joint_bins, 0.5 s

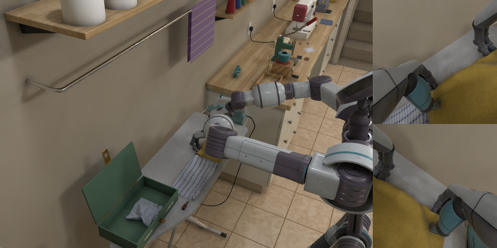R joints 72 60 -79 87 57 -44 34, 761 -419 901, -3 0 -100, 100 5 -3, 29, tips 21 32 154, 30 80 154, 6 82 154. L joints 97 0 -117 74 54 -60 96, 748 -206 901, -2 0 -100, -100 -4 2, 29, tips 21 -32 153, 30 -82 155, 6 -82 155. Torso joints 553. Base. Camera 93 1224 2210, 38 -72 -59, -88 -48 2

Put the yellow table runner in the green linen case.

126 131 128 133 126 128 131 41 128 125 128 128 123 129 128 122 128 128 129 128 133 126 126 131 23 128 123 128 128 135 127 128 135 128 128 128 128 128
